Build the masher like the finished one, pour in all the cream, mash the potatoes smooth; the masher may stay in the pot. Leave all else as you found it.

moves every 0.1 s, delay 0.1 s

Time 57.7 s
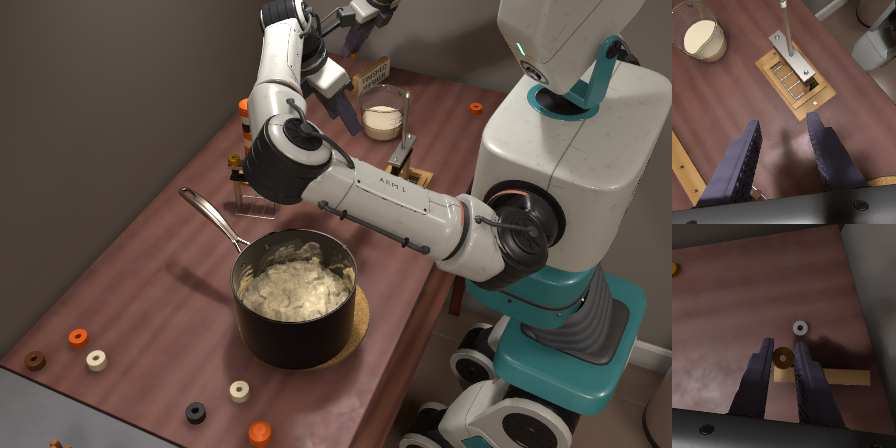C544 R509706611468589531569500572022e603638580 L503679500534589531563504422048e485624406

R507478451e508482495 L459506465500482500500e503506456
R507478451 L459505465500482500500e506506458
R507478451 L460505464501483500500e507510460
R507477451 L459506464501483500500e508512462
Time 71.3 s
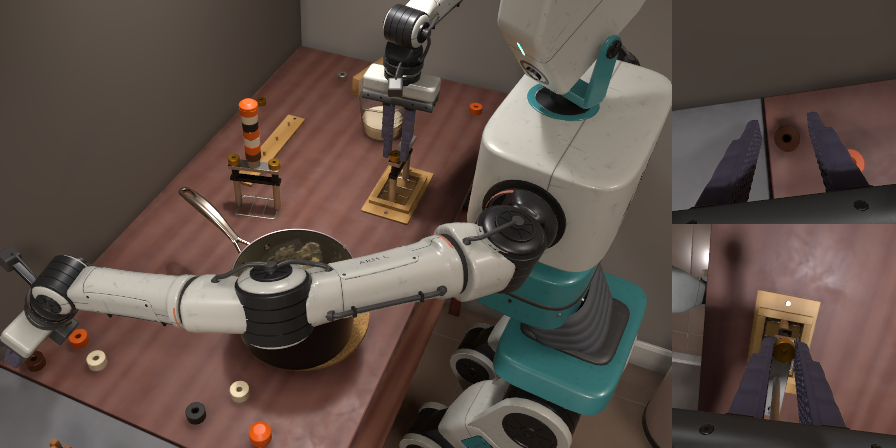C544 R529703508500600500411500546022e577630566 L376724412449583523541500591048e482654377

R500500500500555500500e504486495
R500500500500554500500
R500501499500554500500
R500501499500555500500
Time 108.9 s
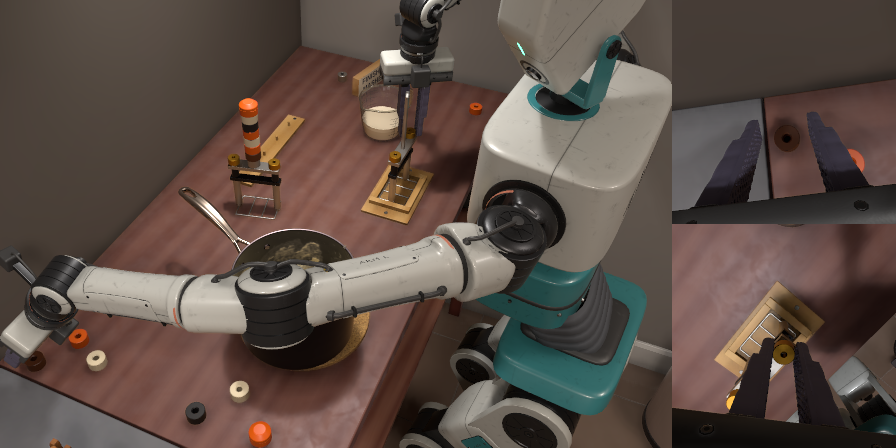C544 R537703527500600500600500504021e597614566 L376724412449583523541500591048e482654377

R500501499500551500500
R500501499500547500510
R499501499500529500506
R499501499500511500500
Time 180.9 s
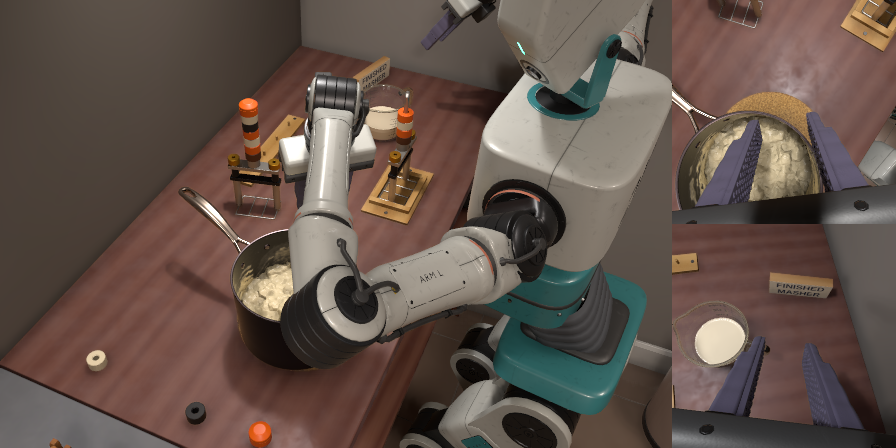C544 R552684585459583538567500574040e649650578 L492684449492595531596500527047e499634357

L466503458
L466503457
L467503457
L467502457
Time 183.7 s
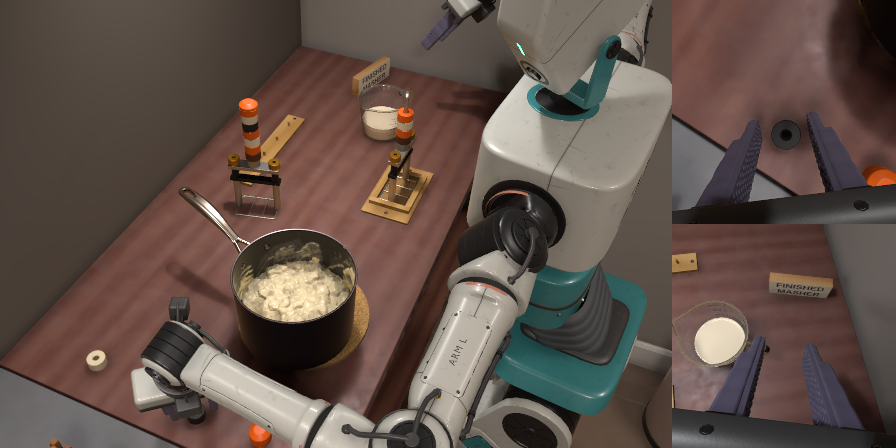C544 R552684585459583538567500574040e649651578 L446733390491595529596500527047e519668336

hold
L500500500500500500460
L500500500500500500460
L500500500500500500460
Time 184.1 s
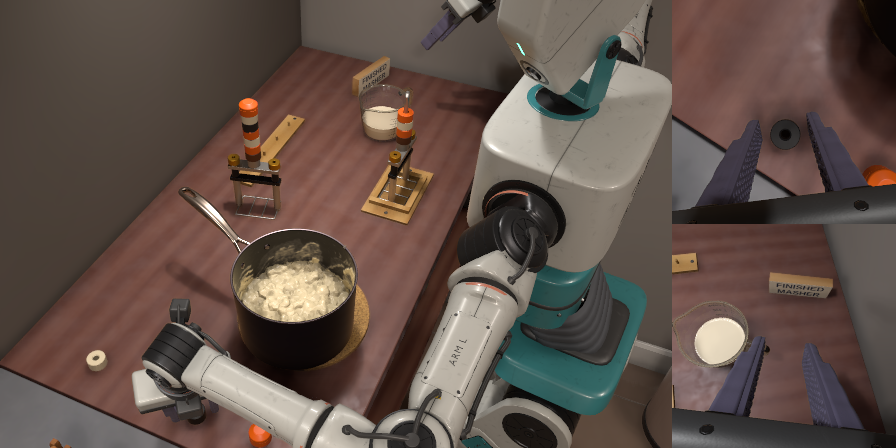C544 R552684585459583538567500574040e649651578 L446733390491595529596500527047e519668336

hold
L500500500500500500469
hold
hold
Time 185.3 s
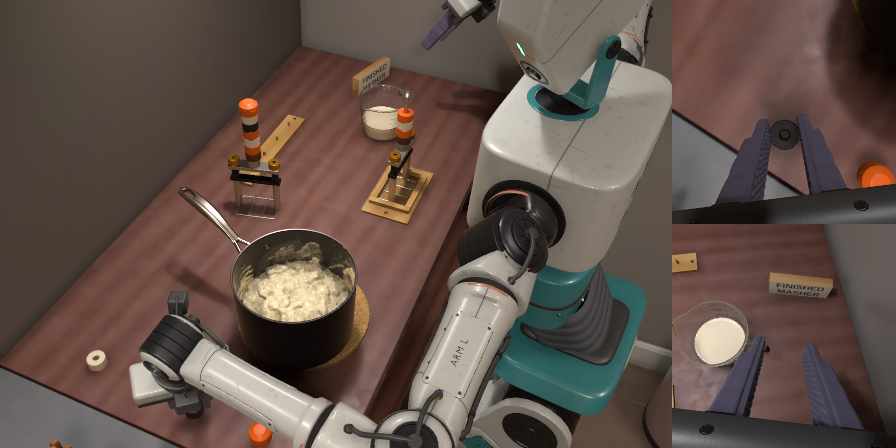C544 R552684585459583538567500574040e649651578 L446727389491595529596500528028e519668336

L501449502
L503447505
L509450513
L516457523
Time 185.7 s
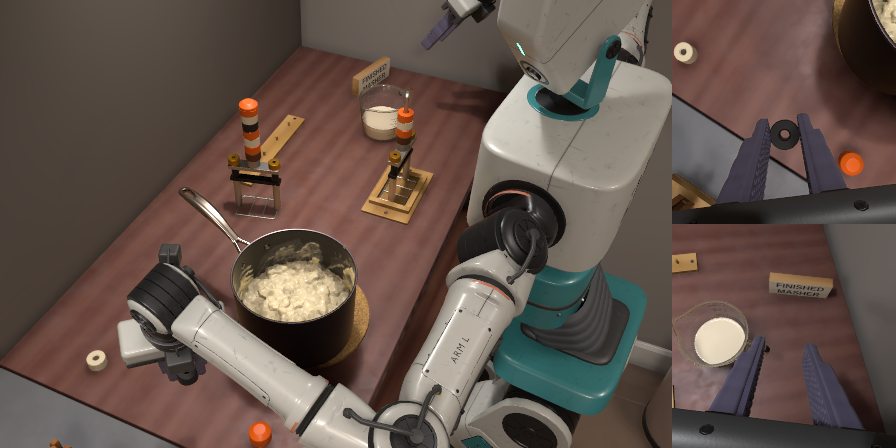C544 R552684585459583538567500574040e649651578 L447705391491595529596501528028e517665337

L523468533
L527478540
L529485543
L530489545501500499500
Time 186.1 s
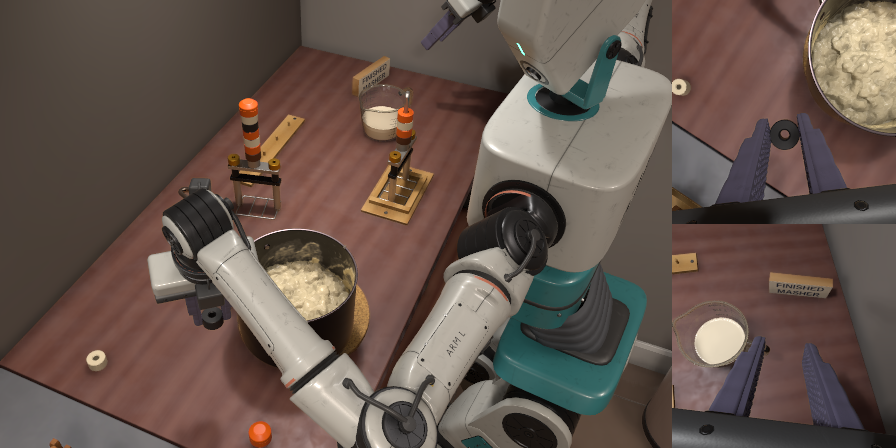C544 R552684585459583538567500574040e649651578 L457692406491595529596501528028e513661339

L531491545
L531491545
L530490545e485480514
L530490545e484476515
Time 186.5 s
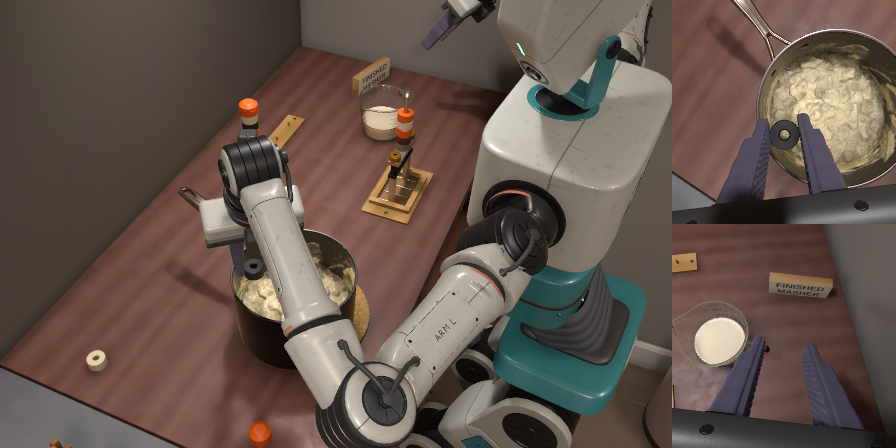C544 R552684585459583538567500574040e649651578 L471688425491595529596501528028e507656343

L530490545e483473519
L531491545e482470524
L530490545e483468528
L530489545e484467532
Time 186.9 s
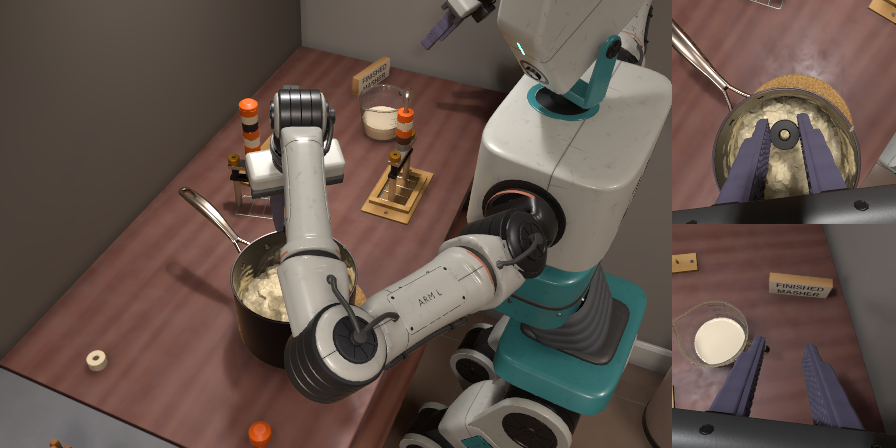C544 R552684585459583538567500574040e649650578 L484684445491595529596501528028e499643352

L530490545e486467536
L531490545e488467540
L531489546e491468543
L530490546e495469546
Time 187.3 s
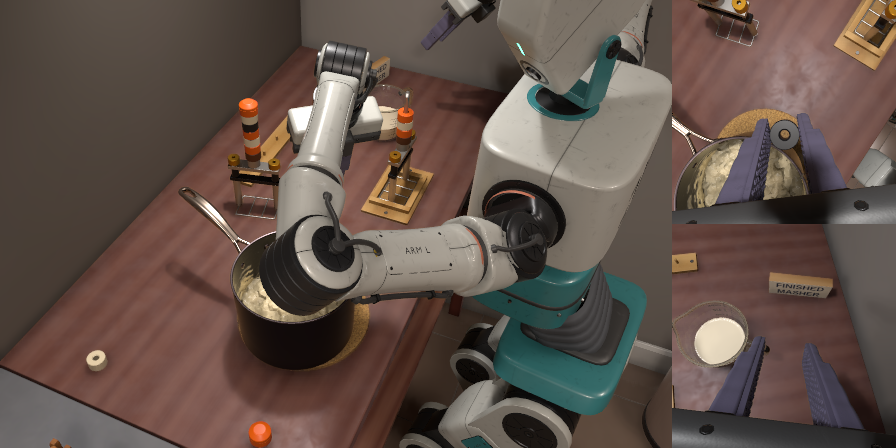C544 R552684585459583538567500574040e649650578 L497679464491595528596501528028e493628369

L530490545e499471547
L530489545e503473548
L530489545e506476548
L530490545e509479548
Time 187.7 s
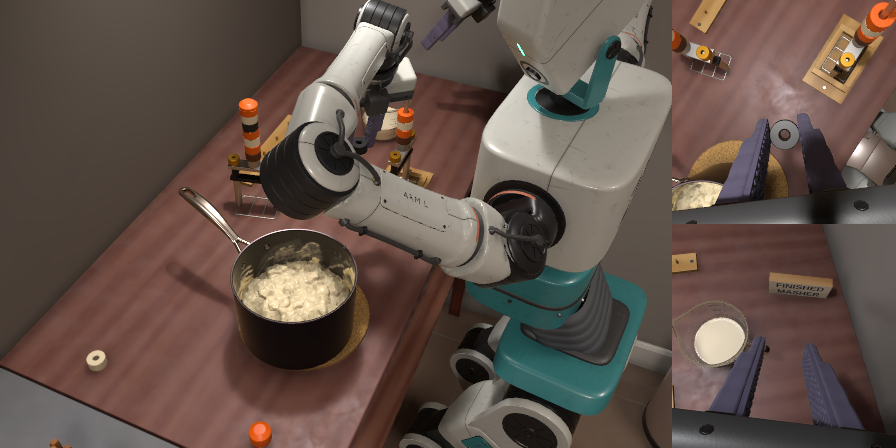C544 R552684585459583538567500574040e649651578 L509676481491595529596501528028e493615390

L530490545e513481548
L530490544e516484547
L529490542e517488544
L527491538e517491539
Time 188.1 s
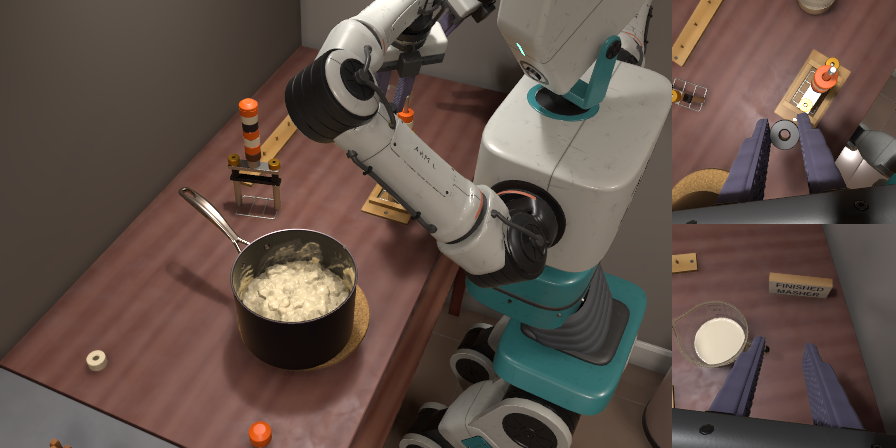C544 R552684585459583538567500574040e649651578 L522671501491595529596501528028e498606412

L520494529e514494529
L513496520e510497518
L506498510
hold
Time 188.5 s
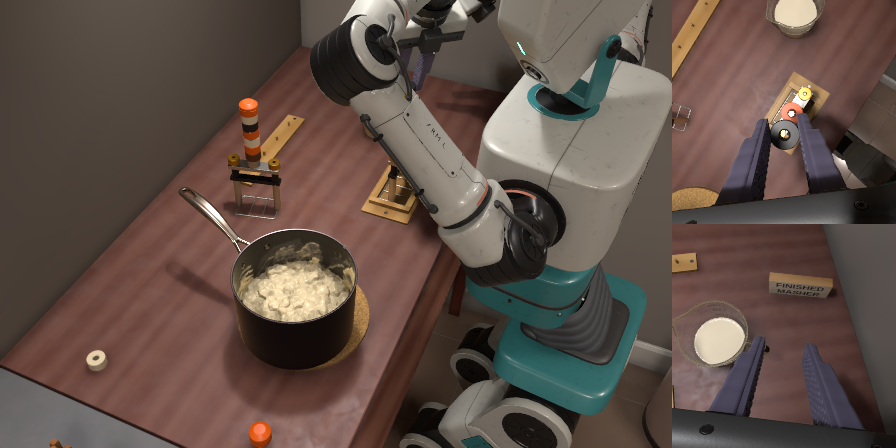C544 R552684585459583538567500574040e649650578 L532668514491595529596501528028e505603426

hold
hold
L500502507
L501505513
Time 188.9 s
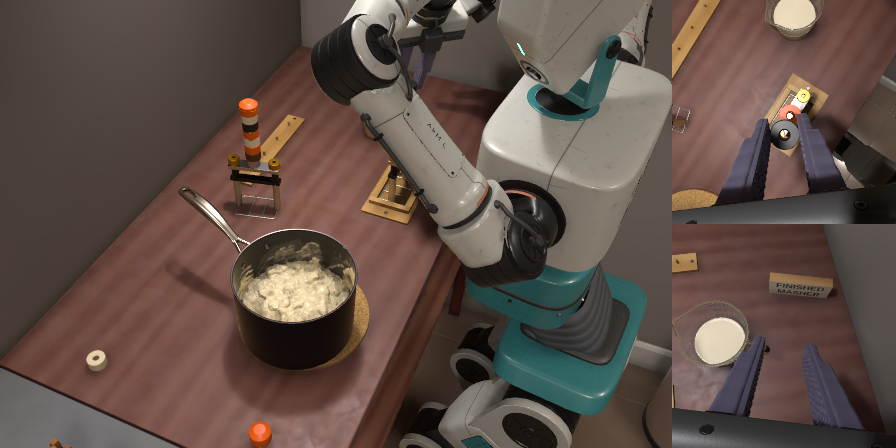C544 R552684585459583538567500574040e649651578 L532668515491595530596500528028e505603427

L501507512
L501507507501500500500
L500507503
L500510501
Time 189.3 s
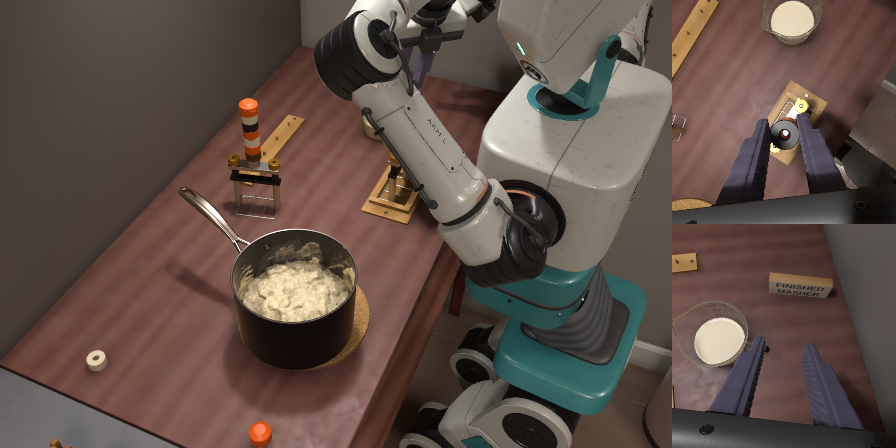C544 R552684585459583538567500574040e649651578 L532671519491595530596500528028e506604431

L500517500
L500523500
L500522500
L500517500500501500512
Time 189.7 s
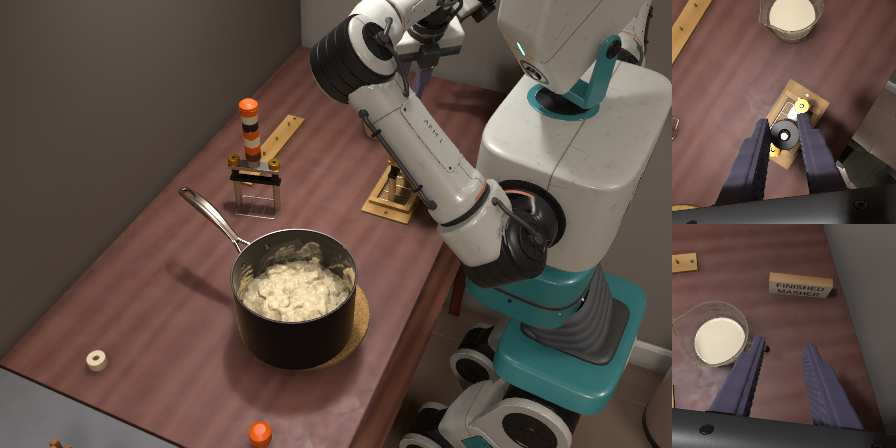C544 R552684585459583538567500574040e649651578 L532679519491595530596500528028e505606432

L500509500
L500503500
hold
hold
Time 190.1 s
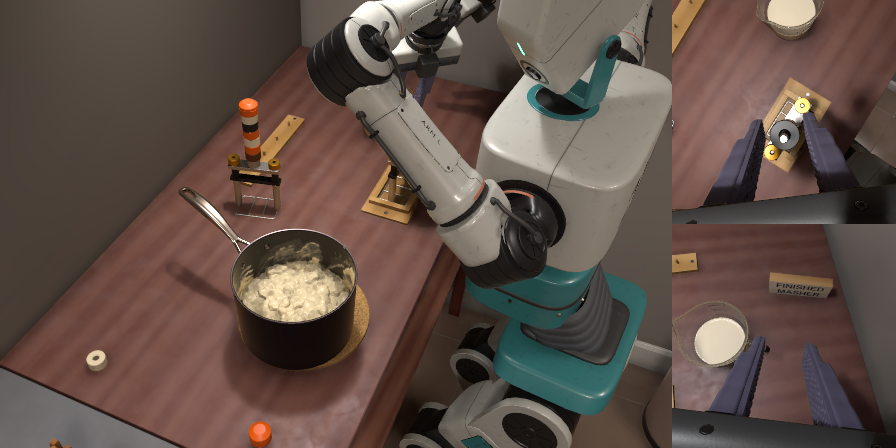C544 R552684585459583538567500574040e649651578 L532682519491595530596500527040e504607433

hold
L502496492
L503492482
L500488470
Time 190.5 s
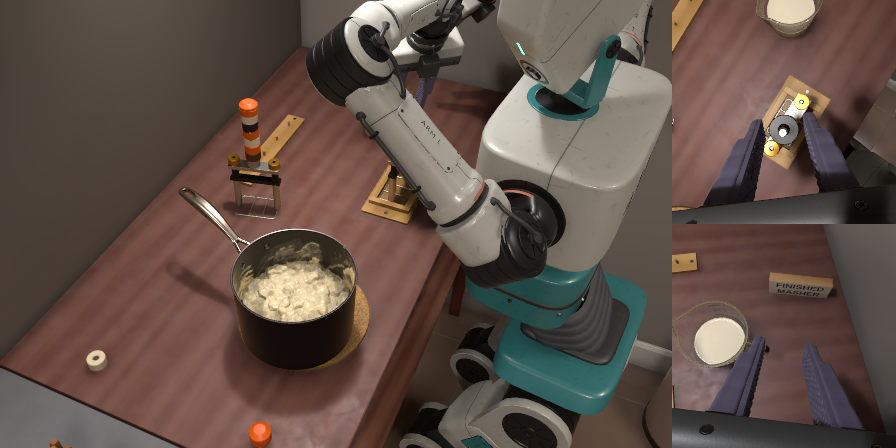C544 R552684585459583538567500574040e649651578 L533681517491595530596500527040e504607432

L493487462500500500508
L478491461e487501457
L465498463e483509455
L458503466e481515456
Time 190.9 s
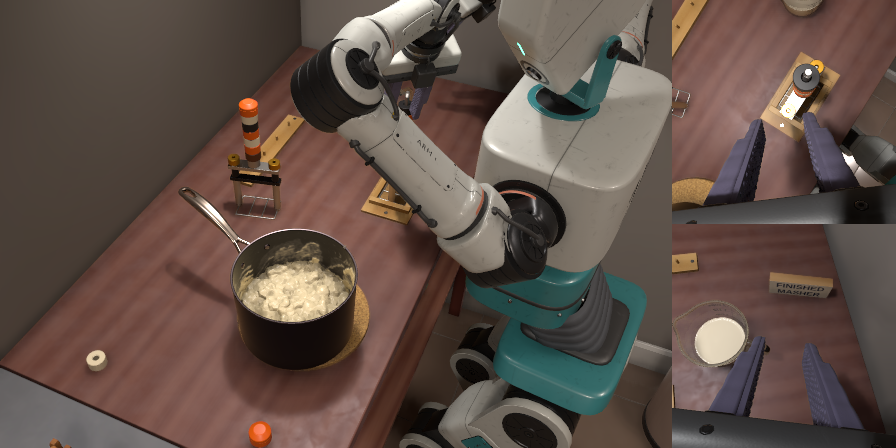C544 R552684585459583538567500574040e649651578 L527677501491595531596500527042e500606416

L456504468e484518459
L456504469
L456504469
L456505469
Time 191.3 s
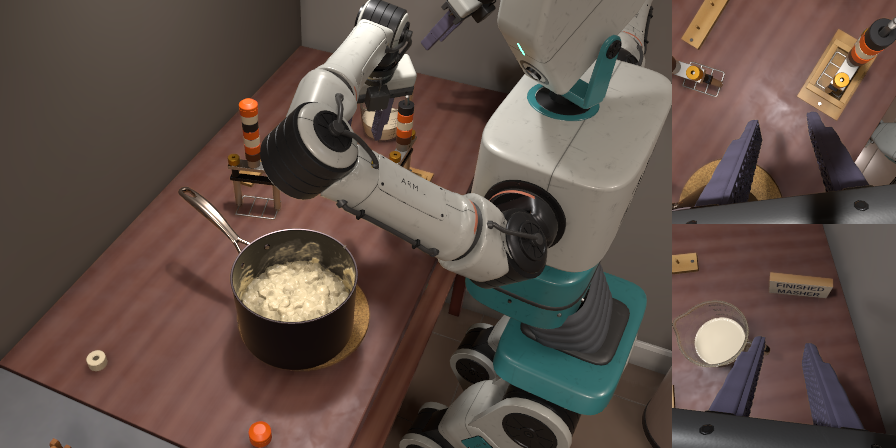C544 R552684585459583538567500574040e649651578 L508679487492595531596500527048e492614397

L456504469
L456504470
L456504469e502518470
L456504469
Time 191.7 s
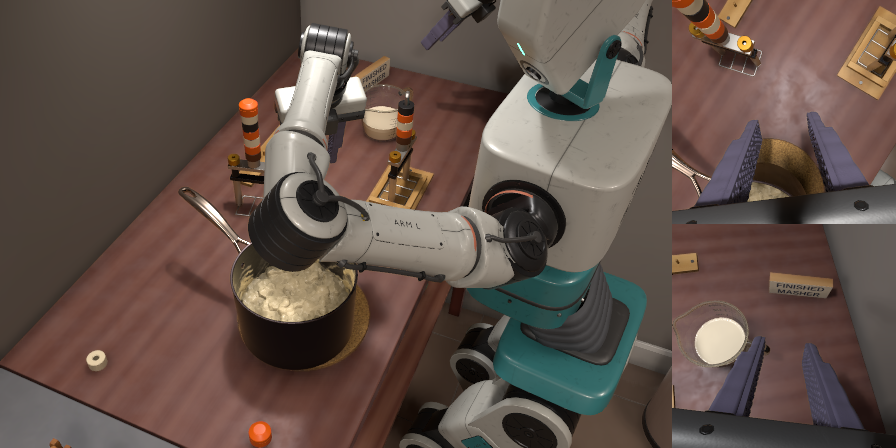C544 R552684585459583538567500574040e649651578 L489681474492595530596499527048e489624381

L456503469
L456504469
L456504470
L456504470
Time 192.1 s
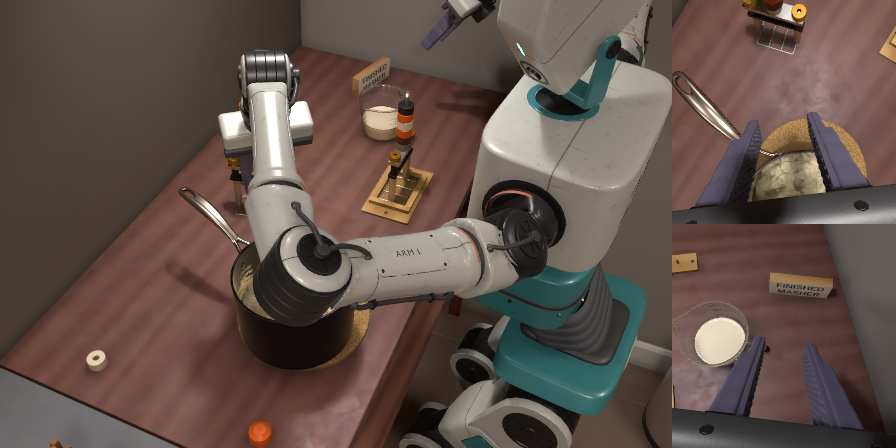C544 R552684585459583538567500574040e649651578 L469682461492595530596499527048e491633369

L456504469e504508489
L456504469
L456503469499499501500
L456504469
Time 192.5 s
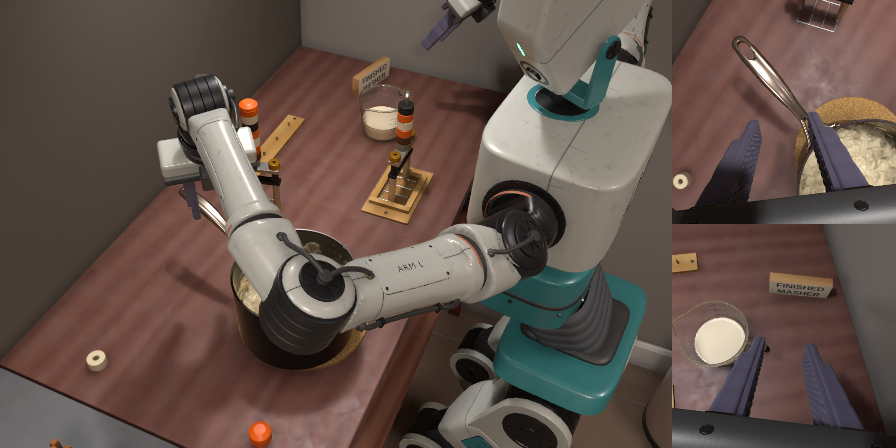C544 R552684585459583538567500574040e649651578 L450684447492595530596499527048e492638364

L456504470
L457504470
L456503470
L456503470e494496512
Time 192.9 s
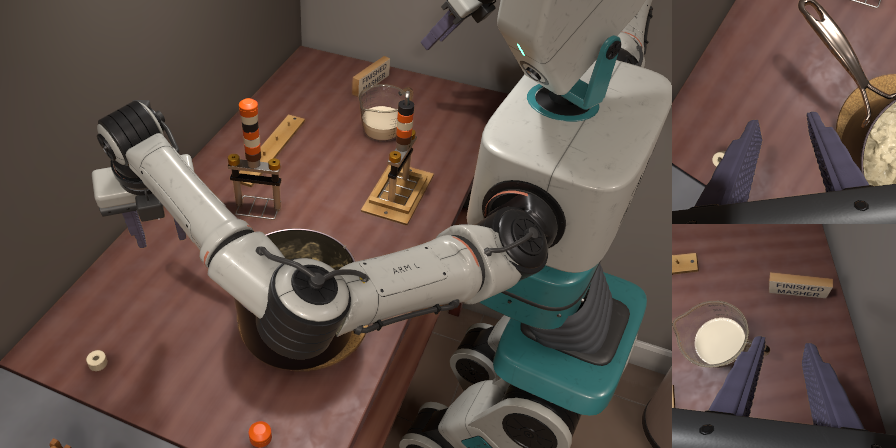C544 R552684585459583538567500574040e649651578 L431686434492595530596499528048e491640364

L456505470
L456508470
L459514472
L465526477
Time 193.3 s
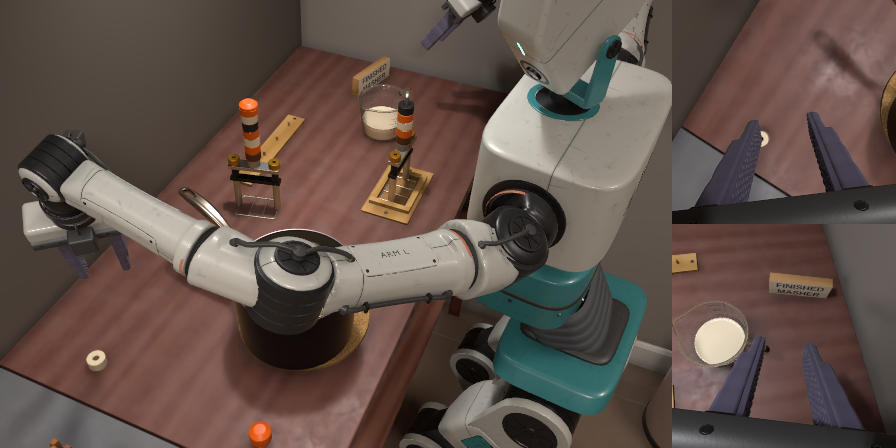C544 R552684585459583538567500574040e649651578 L412689420492595530596499527048e487640372

L473538483
L484548490
L493552496
L497550498
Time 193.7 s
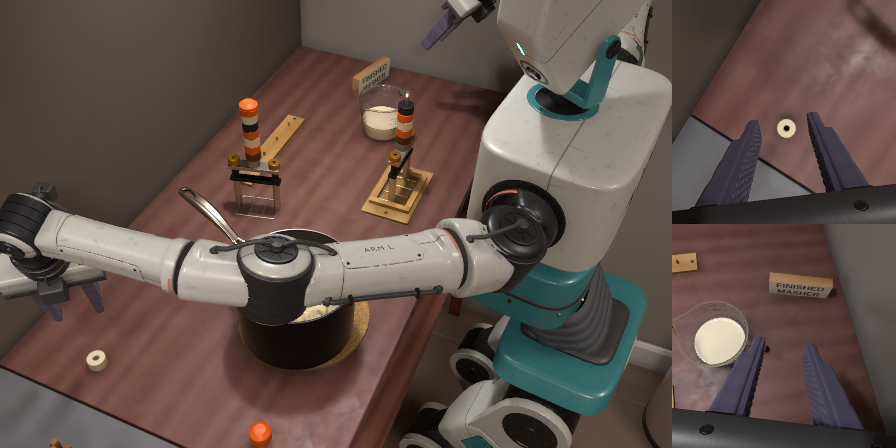C544 R552684585459583538567500574040e649651578 L403703414492595530596500527048e482646380

L499545500
L500535501
L500523500
L500511500
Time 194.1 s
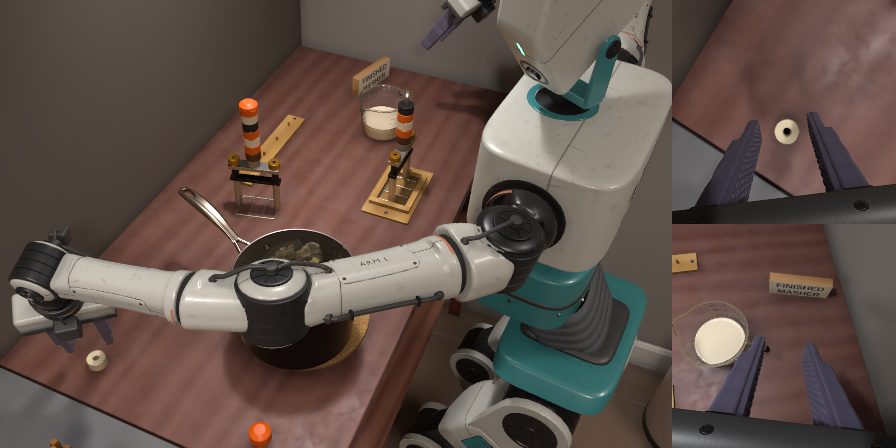C544 R552684585459583538567500574040e649651578 L402724414491595530596500528048e481655378

hold
hold
hold
L500508500
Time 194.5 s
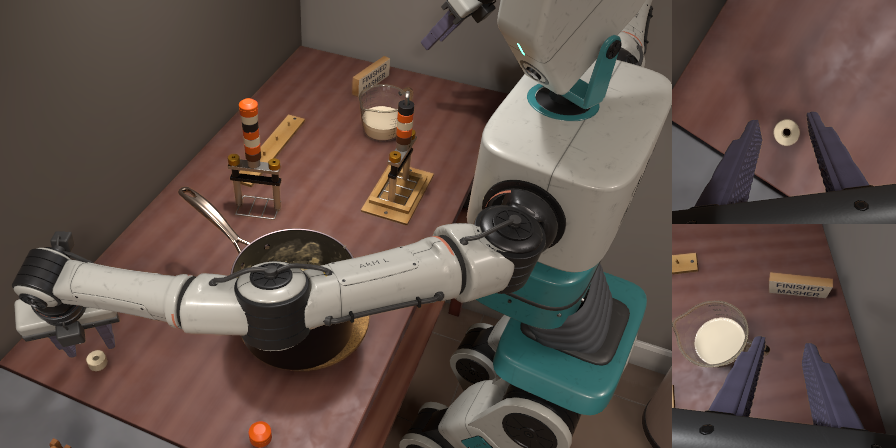C544 R552684585459583538567500574040e649651578 L402725414491595530596500528048e481656378

L500516500
L500518500
L500516500
L500510500
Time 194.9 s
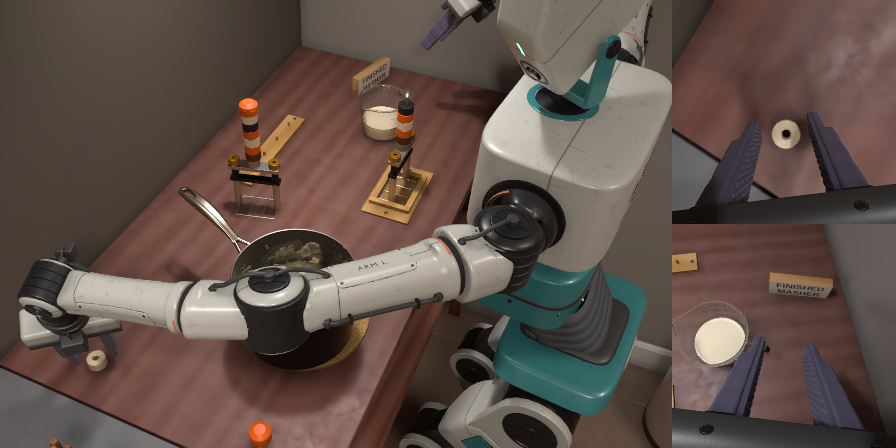C544 R552684585459583538567500574040e649651578 L402732414491595530596500528048e481658378

hold
hold
L500500500500500500460
L500500500500500500460
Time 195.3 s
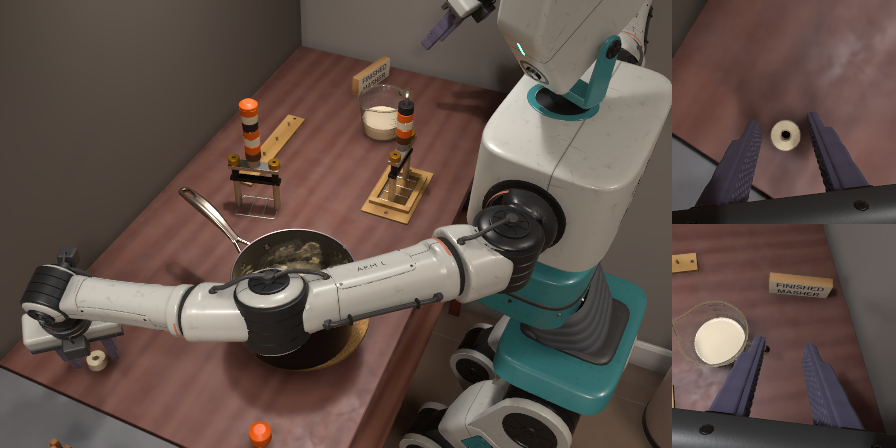C544 R552684585459583538567500574040e649651578 L402733414491595530596500528048e481659378

L500500500500500500460
hold
L500500500500500500468
hold
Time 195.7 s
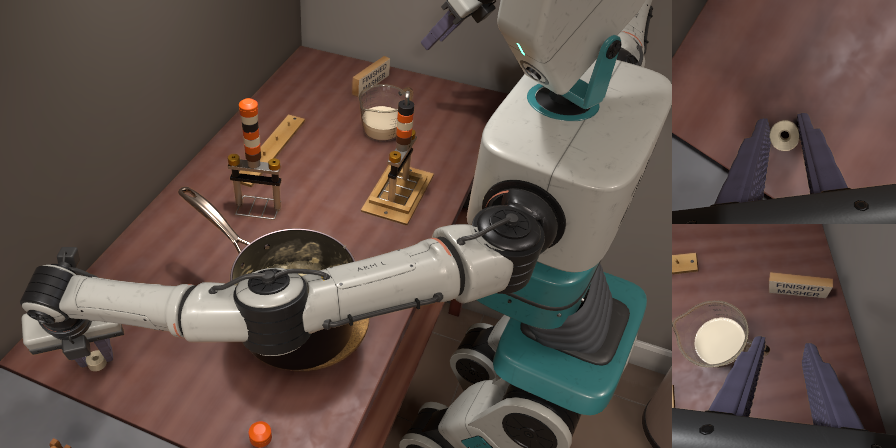C544 R552684585459583538567500574040e649651578 L402733414491595530596500528029e481659378

hold
hold
hold
hold
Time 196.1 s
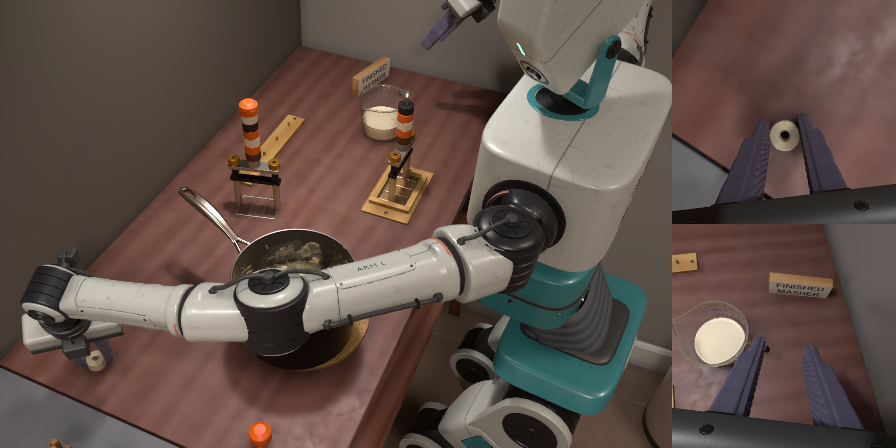C544 R552684585459583538567500574040e649651578 L402733414491595530596500528029e481659378

hold
L500490500
L500479500
L500465500
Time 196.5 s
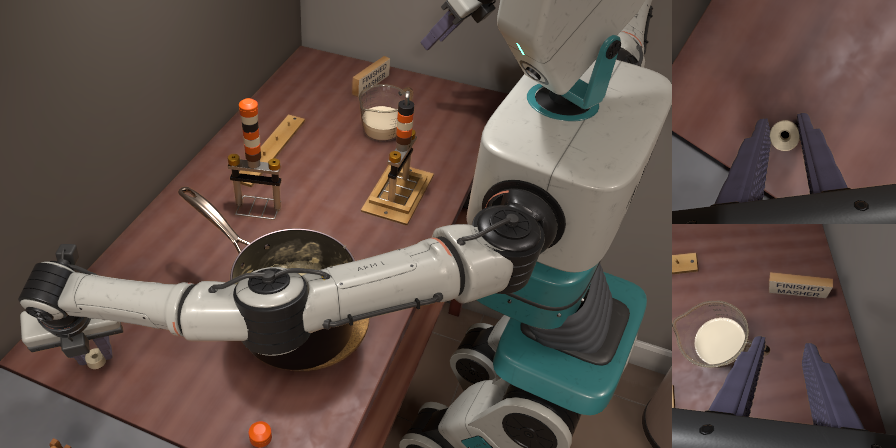C544 R552684585459583538567500574040e649651578 L402730414491595530596500528029e481659378

L501455501
L502448501e501476502
L505447503e503475501
L513451510e505478494
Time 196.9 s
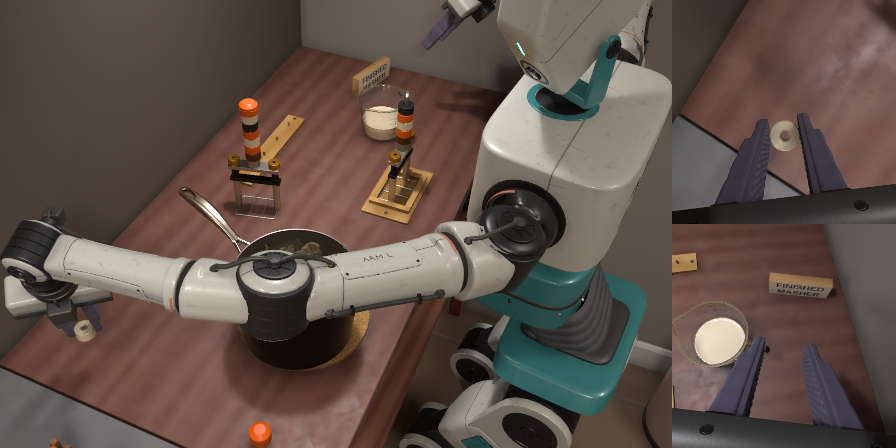C544 R552684585459583538567500574040e649650578 L403710414491595530596500528029e482651378

L522457517e510481486
L532468525
L539479530
L541486532
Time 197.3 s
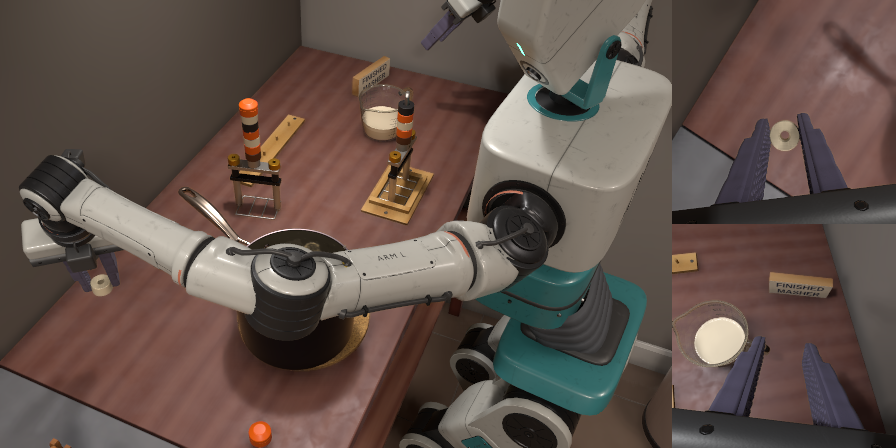C544 R552684585459583538567500574040e649651578 L414694423490595529596501528029e486642372

L542490533
L543491534
L543491535
L543491534e503493499
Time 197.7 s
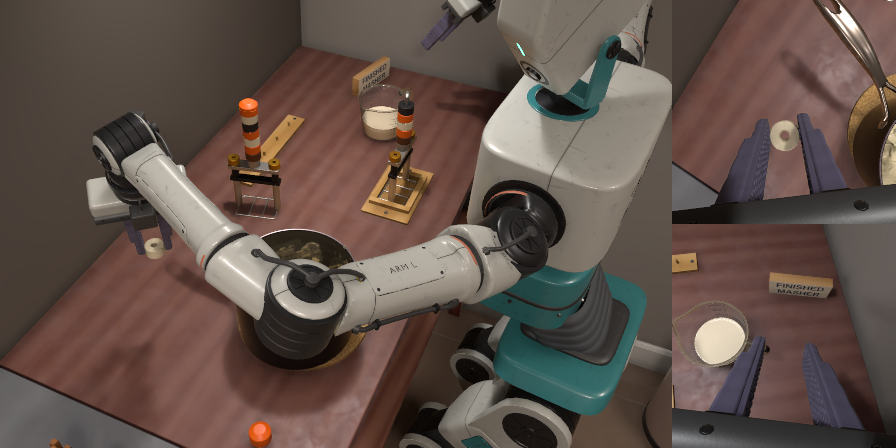C544 R552684585459583538567500574040e649651578 L432689437490595529596501528029e490641365

L543491534e502490502
L543491534e500490505
L543491534e498490508
L543491534e497488512
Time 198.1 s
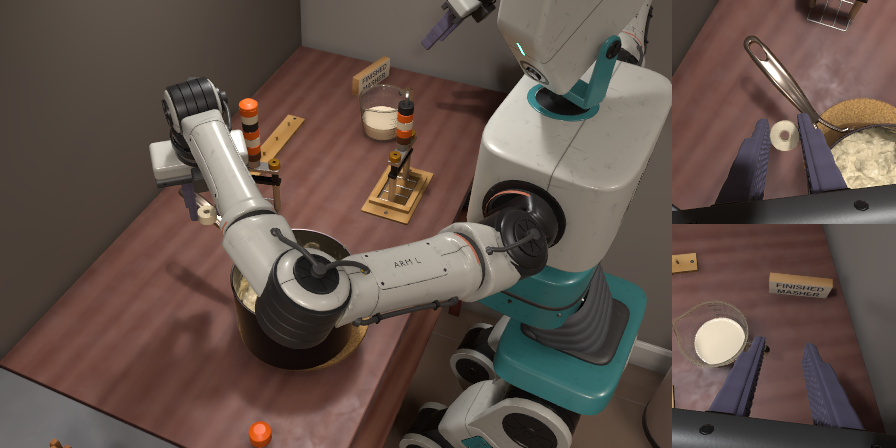C544 R552684585459583538567500574040e649651578 L451685451490595529596501528029e491638366

L543491534e497486515
L543491534e497484518
L542491533e497483521
L542490533e498481523
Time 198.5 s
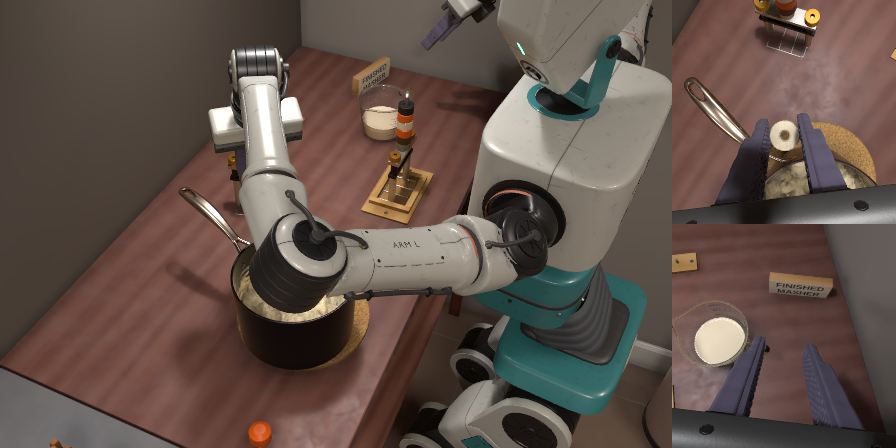C544 R552684585459583538567500574040e649650578 L467682464491595529596501528029e490631372

L542491533e499480526
L543491534e500480530
L543491534e502479532
L543490534e505478534
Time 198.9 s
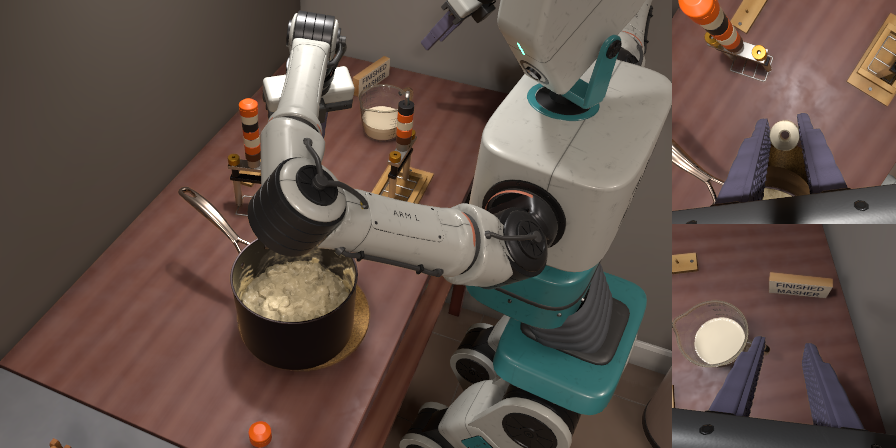C544 R552684585459583538567500574040e649650578 L488677480491595529596501528029e489622384

L543490533e507479535
L542491533e509480537
L542491534e512481538
L543491534e515482539
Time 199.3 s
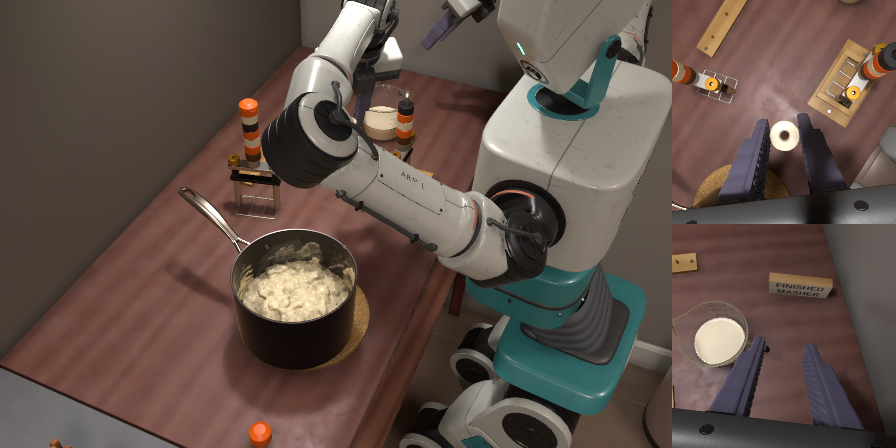C544 R552684585459583538567500574040e649650578 L507673495491595529596501528029e492613401

L542490533e518484538
L540491531e519486536
L537492529e519489533
L528494522e516492525
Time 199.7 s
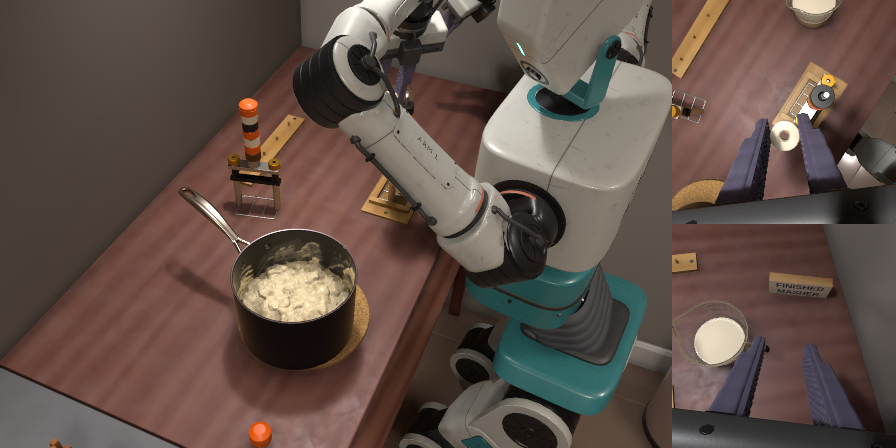C544 R552684585459583538567500574040e649651578 L525669509491595529596501528029e500605418

L519496515e511496515
L509498507e504498507
L502499502e500500501
Le499500499
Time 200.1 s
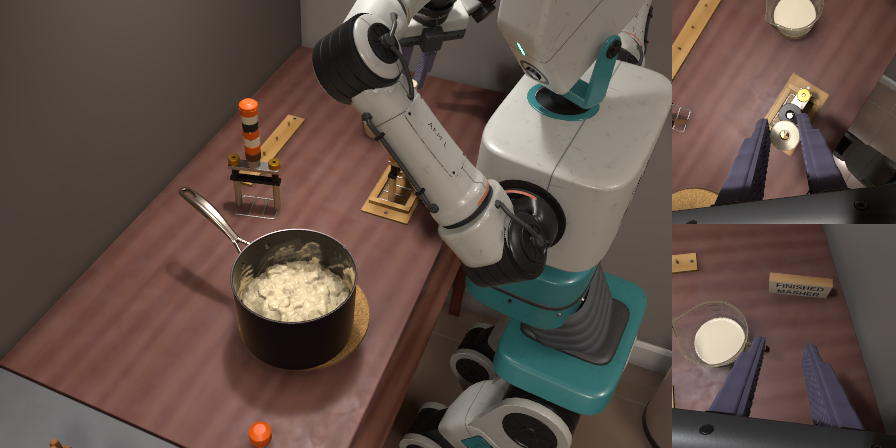C544 R552684585459583538567500574040e649651578 L532668514491595529596501528029e506603426

hold
L500501501
L501503507
L501506514
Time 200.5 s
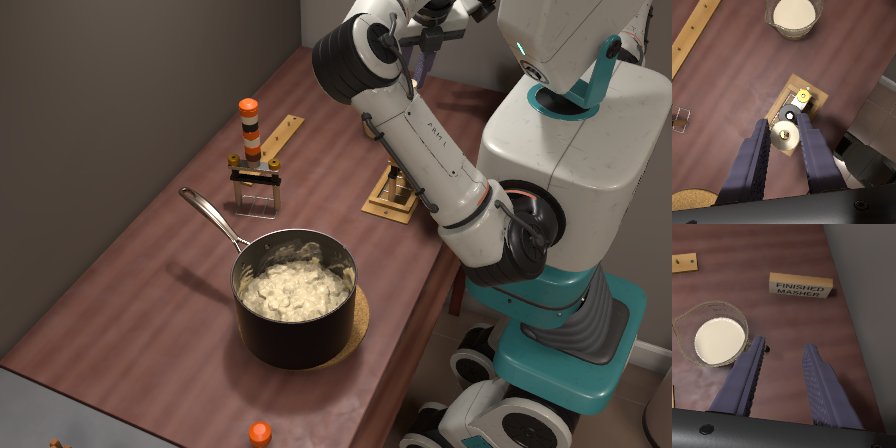C544 R552684585459583538567500574040e649650578 L532668515491595529596500528029e506603427

L500508513
L500508507501500500500
L500509502
L501512501
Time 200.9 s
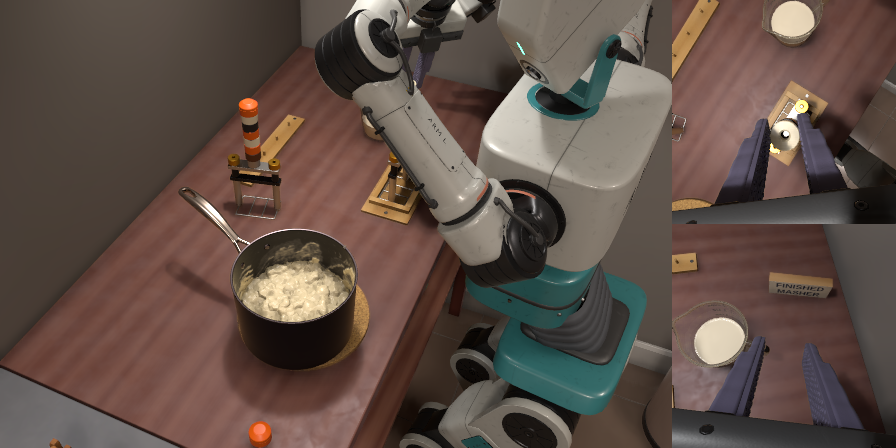C544 R552684585459583538567500574040e649650578 L532671519491595529596500528029e506604431

L500516501
L500517500500501500511
L500511499
L500503500
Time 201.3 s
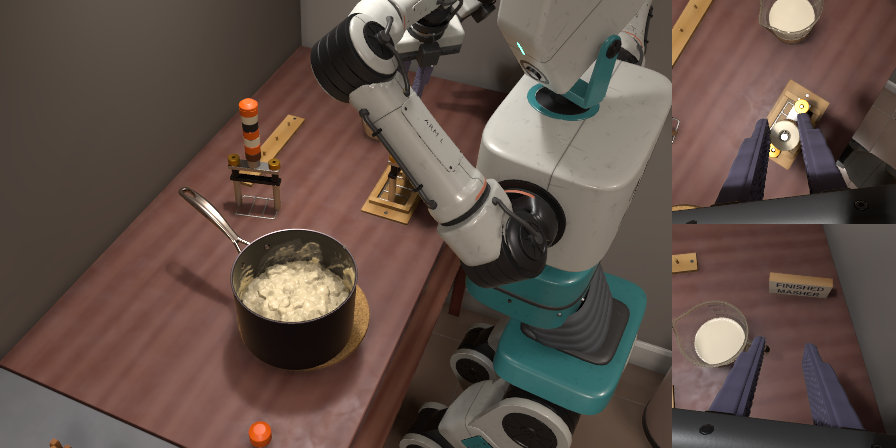C544 R552684585459583538567500574040e649650578 L532678519491595530596500527029e505606432

hold
hold
hold
L502496491499500499500
